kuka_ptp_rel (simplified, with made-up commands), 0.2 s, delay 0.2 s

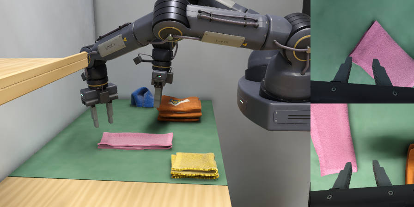R joints 4 59 36 102 108 -55 -104, 463 -30 901, 12 0 -99, -1 -100 0, 41. L joints 6 78 33 49 -50 70 -24, 633 88 864, -5 -9 -99, -79 -61 10, 40. Torso joints 585. Base. Camera 336 1107 1192, 11 -96 -25, -99 -11 -2

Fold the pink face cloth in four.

R: PTP_REL {A1 1.91, A2 -2.08, A3 -0.21, A4 1.21, A5 -0.81, A6 0.82, A7 -1.13}
L: PTP_REL {A1 -1.30, A2 1.38, A3 0.34, A4 -2.81, A5 -0.56, A6 2.45, A7 -7.69}
